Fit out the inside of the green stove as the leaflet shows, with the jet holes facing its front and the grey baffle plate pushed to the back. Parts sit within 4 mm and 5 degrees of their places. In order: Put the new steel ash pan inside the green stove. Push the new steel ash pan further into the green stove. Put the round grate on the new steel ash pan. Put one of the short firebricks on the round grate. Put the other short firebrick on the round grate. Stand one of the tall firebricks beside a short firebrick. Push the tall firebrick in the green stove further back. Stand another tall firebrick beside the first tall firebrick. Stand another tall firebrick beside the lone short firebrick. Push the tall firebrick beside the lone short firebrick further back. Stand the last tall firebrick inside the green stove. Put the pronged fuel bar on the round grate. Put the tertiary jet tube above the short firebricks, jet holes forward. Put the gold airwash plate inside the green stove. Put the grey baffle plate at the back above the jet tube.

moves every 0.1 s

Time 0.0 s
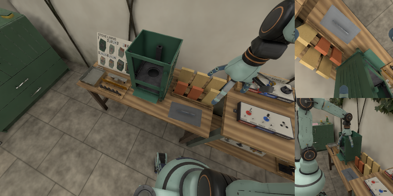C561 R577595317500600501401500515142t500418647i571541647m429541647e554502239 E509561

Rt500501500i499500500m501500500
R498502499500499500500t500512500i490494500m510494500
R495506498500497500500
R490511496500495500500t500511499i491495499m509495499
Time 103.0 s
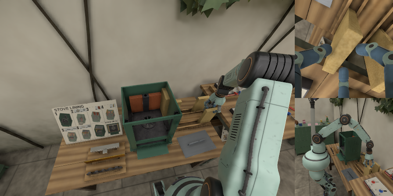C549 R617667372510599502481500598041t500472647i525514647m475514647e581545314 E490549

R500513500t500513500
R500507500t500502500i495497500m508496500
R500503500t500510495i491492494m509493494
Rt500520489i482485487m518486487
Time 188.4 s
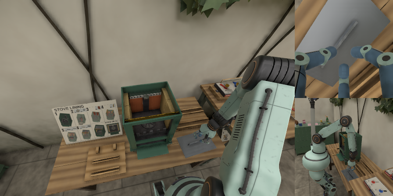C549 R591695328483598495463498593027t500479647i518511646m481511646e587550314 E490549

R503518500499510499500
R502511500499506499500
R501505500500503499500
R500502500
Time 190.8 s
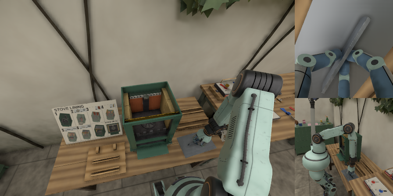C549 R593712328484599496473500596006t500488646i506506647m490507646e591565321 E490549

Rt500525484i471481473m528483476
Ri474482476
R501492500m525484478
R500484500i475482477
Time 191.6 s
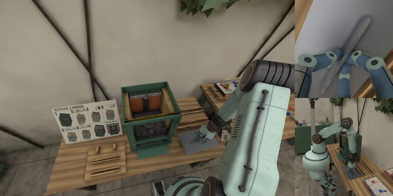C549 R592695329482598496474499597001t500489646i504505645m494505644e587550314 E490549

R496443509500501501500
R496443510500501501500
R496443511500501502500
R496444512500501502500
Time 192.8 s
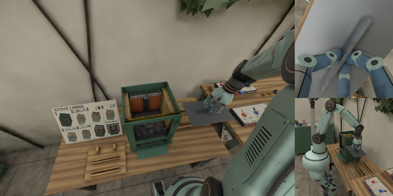C549 R585624343478598497480498598001t500489646i504505645m494505644e564515282 E490549

R487446512499501501500
R482447511500501501500
R473453509500501501500
R463460508499501500500
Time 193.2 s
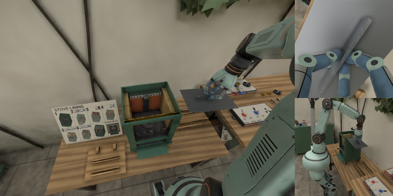C549 R576603348477597497481499598001t500489646i504505645m494505644e558511275 E490549

R455471507
R449479506
R447487504500500499500
R446491503
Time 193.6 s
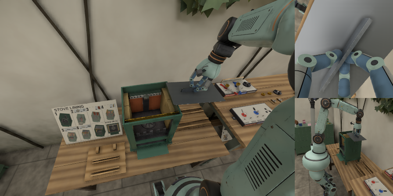C549 R555594350479598496482500598001t500489646i504505645m494505644e553510271 E490549

R445494502500500499500
R445496502500500499500
R446497502500500499500
R445498502500500499500
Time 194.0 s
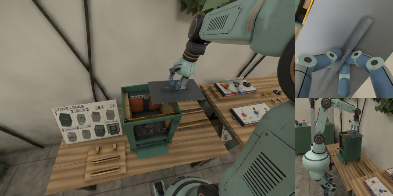C549 R534593351481598496482501598001t500489646i504505645m494505644e549509270 E490549

R445500502
R447503502500500500500
R453506501501500500500
R461510501
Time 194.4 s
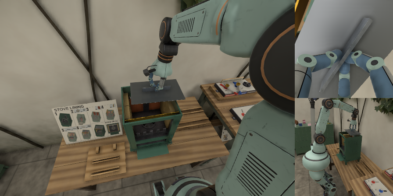C549 R508596351483598496482501598001t500489646i504505645m494505644e544511274 E490549

R473510501
R485509501501500501500
R495504500
hold
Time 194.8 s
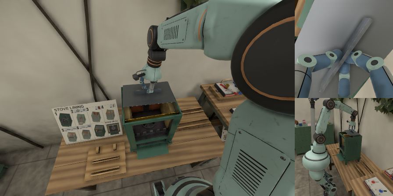C549 R500600352483598497482500598001t500489646i504505645m494505644e541512277 E490549

R501497500
hold
hold
R500499499500499500500
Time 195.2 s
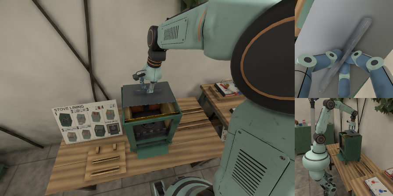C549 R500600352482598497482500598001t500489646i504505645m494505644e541512277 E490549

R500501499500498499500
R500502499500497499500
R500502499499497499500
R501505500
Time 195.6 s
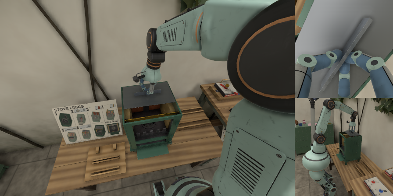C549 R500602352484599496478500598001t500489646i504505645m494505644e540513278 E490549

R501508500500499500500
R500512500
R500514501
R500516501
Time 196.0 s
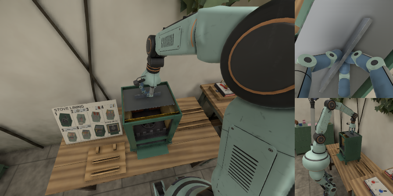C549 R500609352484599496477500597001t500489646i504505645m494505644e539514280 E490549

R500516501
R500512502
R500508503
R500503504
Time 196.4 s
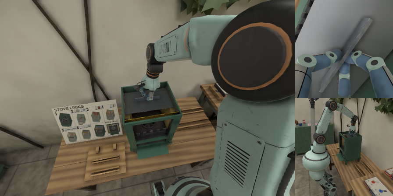C549 R499616353484599496477500597001t500489646i504505645m494505644e538516283 E490549

R500499505
hold
R500497501
hold
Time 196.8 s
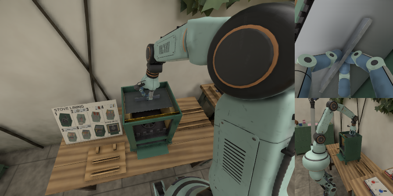C549 R499616355484599496477500597001t500489646i504505645m494505644e538516285 E490549

hold
hold
hold
R501496499
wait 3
R500499500t500512494i486490490m514491491
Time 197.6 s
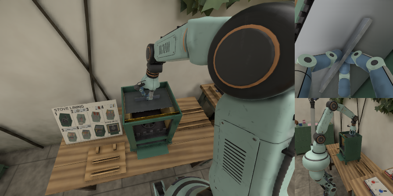C549 R499616355484599496477500597001t500489646i504505645m494505644e538516285 E490549

Rt500501500i499500500m501500500
Rt500498500i502501500m498501500
R501499499t500496499i503502499m497502499
Rt500495499i508503499m495502500
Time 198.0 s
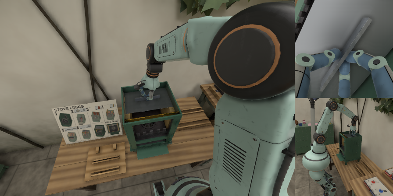C549 R499616355484599496477500597008t500485646i507507646m491507645e538516285 E490549

Rt500494500i509503500m495502501
Rt500498501i509502501m495502502
Ri505501501m496501501
Ri502500501
hold
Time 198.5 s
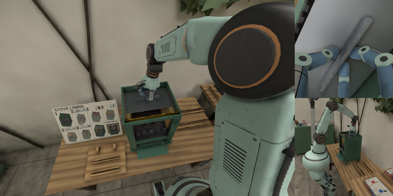C549 R499616355484599496477500597019t500482647i516509647m485509646e538516285 E490549

hold
hold
R500494500
R500487499t500494500i505503500m495503501
R501478495t500482500i515509500m484509501
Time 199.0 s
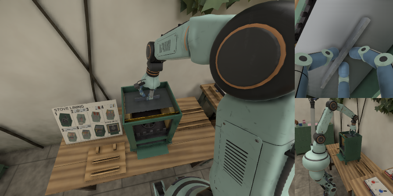C549 R499613354484599496477500597021t500481647i516510647m484509646e538516284 E490549

R502472489t500481500i517509500m483510500
R504467479i513507500
R505465470
R506465466
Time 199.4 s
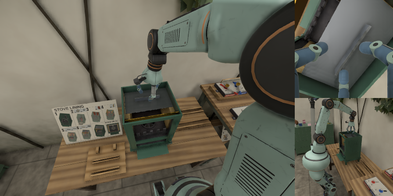C549 R501600346484599496477500597058t500463647i532518647m468518646e542510272 E490549

R506466467
R506470471
R505475476
R503482483
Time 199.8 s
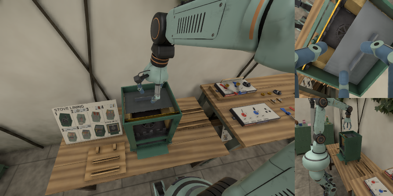C549 R503587333484599497477500597059t500462647i533519647m467519646e548507258 E490549

R502489488
R501495494
hold
hold
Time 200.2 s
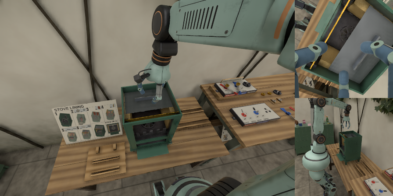C549 R504584330484599496477500597059t500462647i533519647m467519646e549506255 E490549

hold
hold
R500500501
hold
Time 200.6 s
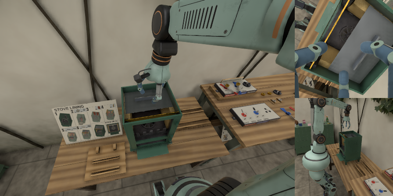C549 R504584330484599496477500597059t500462647i533519647m467519646e549506255 E490549

hold
hold
hold
hold
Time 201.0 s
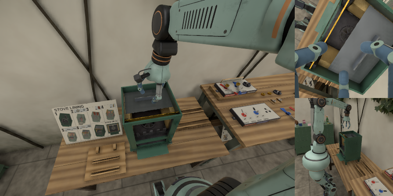C549 R504584330484599496477500597059t500462647i533519647m467519646e549506255 E490549

hold
hold
hold
hold
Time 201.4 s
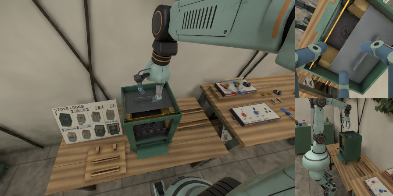C549 R504584330484599496477500597059t500462647i533519647m467519646e549506255 E490549

done
